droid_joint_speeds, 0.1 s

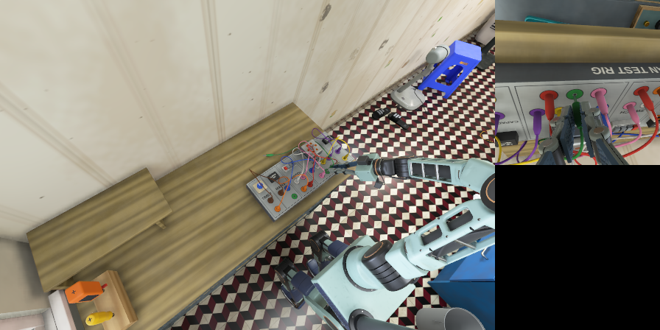R joints 87 15 32 136 58 37 -127, 372 -208 83, 60 23 -77, -36 93 0, 11. Torso joints 311. Base. Camera 248 396 952, 36 -30 -88, -58 -81 4

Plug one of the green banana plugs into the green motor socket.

[0.01, -0.10, -0.01, 0.00, -0.04, 0.09, 0.07, 1.00, 0.000, 0.000, 0.000, 0.00]
